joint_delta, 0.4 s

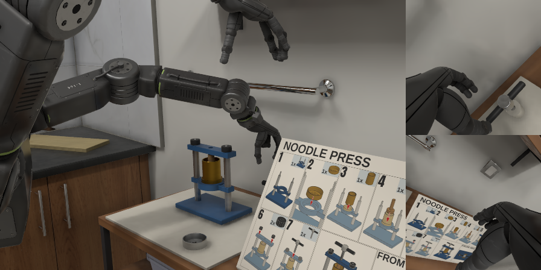R joints 157 29 -129 86 119 -71 42, 523 -158 461, 0 0 -100, 100 0 0, 81, tips 13 -10 103, 18 89 104, 3 90 105, -11 90 102, -24 88 86. L joints 107 22 -123 57 89 -54 56, 722 210 162, -1 -1 -100, -96 -28 1, 48, tips 13 -9 105, 20 -70 105, 5 -70 105, -8 -33 55, -18 -34 49. Torso joints 638. Base. Camera 191 -936 515, 28 93 -22, 95 -30 -4

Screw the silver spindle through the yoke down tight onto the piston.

R501500500501500500500500 L425401495364481479579500t501501500r500500500l500501501 B500500500
